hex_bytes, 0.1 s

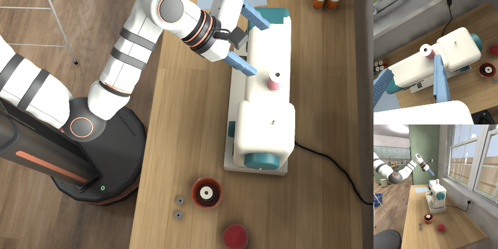R 52 613 322, 68 71 -21, -30 0 -95, 96. Camera 1000, -11 94 32, 99 12 0

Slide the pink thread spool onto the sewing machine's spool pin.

8078037E6800800800000
